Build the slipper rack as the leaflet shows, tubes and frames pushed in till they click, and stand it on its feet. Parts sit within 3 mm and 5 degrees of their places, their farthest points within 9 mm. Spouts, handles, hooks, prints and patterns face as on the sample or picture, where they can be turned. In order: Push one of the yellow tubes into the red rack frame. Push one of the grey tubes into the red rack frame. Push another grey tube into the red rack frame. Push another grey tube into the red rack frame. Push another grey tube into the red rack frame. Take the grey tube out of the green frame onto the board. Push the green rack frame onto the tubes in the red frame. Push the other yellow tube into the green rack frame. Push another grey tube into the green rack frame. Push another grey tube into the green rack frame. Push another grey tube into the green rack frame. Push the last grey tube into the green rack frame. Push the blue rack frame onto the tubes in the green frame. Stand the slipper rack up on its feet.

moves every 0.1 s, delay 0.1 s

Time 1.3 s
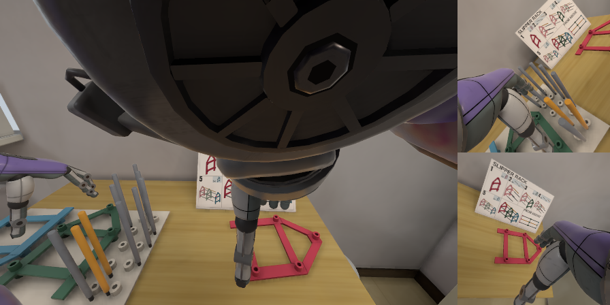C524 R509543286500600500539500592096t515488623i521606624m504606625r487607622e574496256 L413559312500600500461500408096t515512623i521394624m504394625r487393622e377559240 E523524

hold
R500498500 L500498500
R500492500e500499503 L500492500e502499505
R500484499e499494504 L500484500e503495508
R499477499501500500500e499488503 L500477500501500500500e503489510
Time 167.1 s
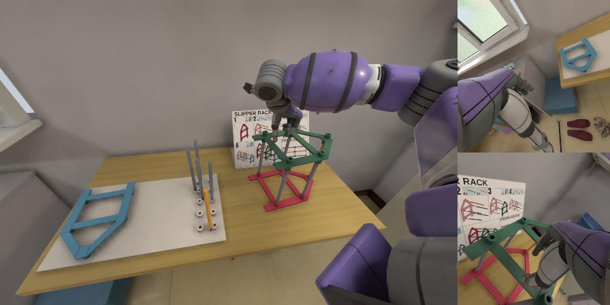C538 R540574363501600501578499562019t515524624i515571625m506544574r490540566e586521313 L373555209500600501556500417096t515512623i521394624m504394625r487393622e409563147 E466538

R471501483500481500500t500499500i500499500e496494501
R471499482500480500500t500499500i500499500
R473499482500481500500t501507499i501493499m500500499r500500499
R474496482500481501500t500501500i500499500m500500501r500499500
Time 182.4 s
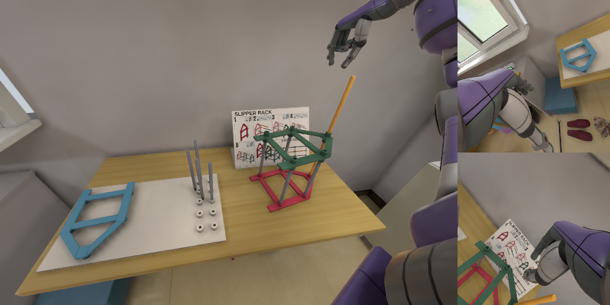C538 R571522375499600504449496586011t515528625i515566625m506544574r490540566e599526303 L373555209500600501556500417096t515512623i521394624m504394625r487393622e409563147 E466538

R452529485499501501500
R453528485499501501500
R453528486499502501500
R453528486
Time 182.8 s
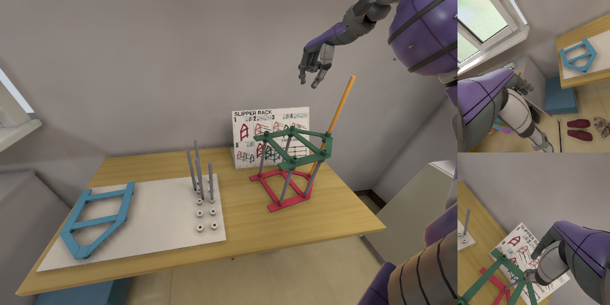C538 R551534369499600504451496587011t515528625i515566625m506544574r490540566e602528299 L373555209500600501556500417096t515512623i521394624m504394625r487393622e409563147 E466538

R454528486500502501500
R454527486500502501500
R454527486499502501500
R454527486
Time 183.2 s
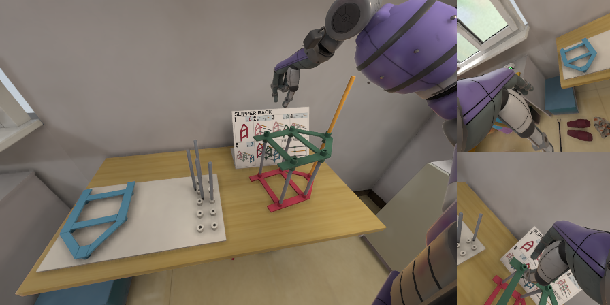C538 R535544364499600504453496588011t515528625i515566625m506544574r490540566e601529300 L373555209500600501556500417096t515512623i521394624m504394625r487393622e409563147 E466538

R455527487500502500500
R454527486
R453527486500502500500e477506521
R454527486
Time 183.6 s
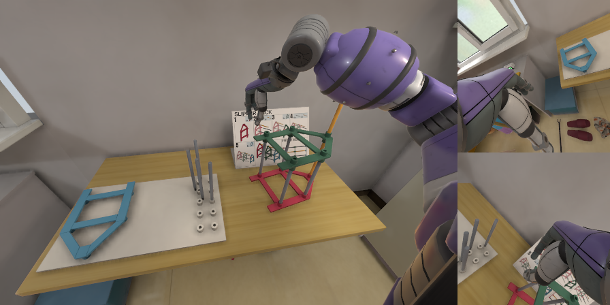C538 R516555358499600503455496589011t515528625i515566625m506544574r490540566e595532307 L373555209500600501556500417096t515512623i521394624m504394625r487393622e409563147 E466538

R454527486500501500500
R455529487500501500500
R457530488
R459533488
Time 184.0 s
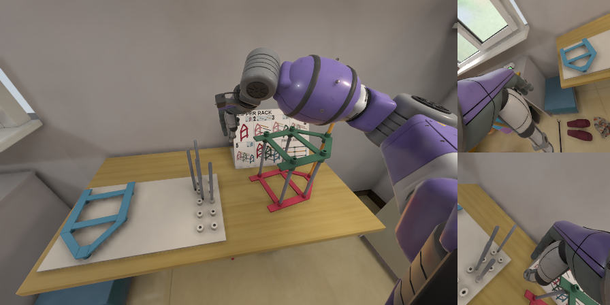C538 R494569352499600503457496590011t515528625i515566625m506544574r490540566e579538318 L373556209500600500556500417096t515512623i521394624m504394625r487393622e409564147 E466538

R468534490500501500500
R477532492
R487526496e491509503
R495519498
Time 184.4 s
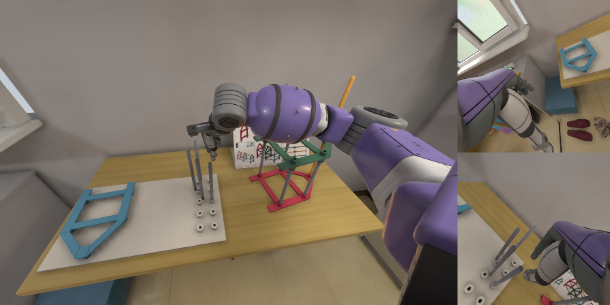C538 R484582349499600503458497591011t515528625i515566625m506544574r490540566e570544322 L373556209500600501556500417096t515512623i521394624m504394625r487393622e409563147 E466538

R500509500
R500503500
hold
hold
R500504500500500501500
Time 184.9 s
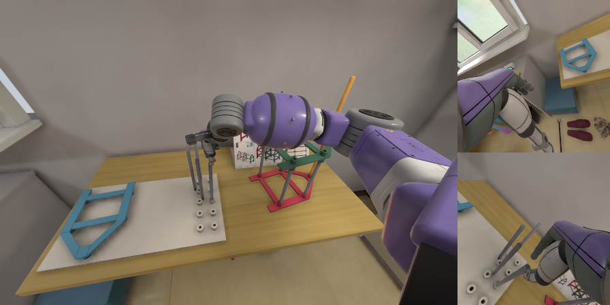C538 R484584349499600504458496591011t515528625i515566625m506544574r490540566e570545321 L373555209500600501556500417096t515512623i521394624m504394625r487393622e409563147 E466538

R500508500
R501513500
R500514501
R500514501
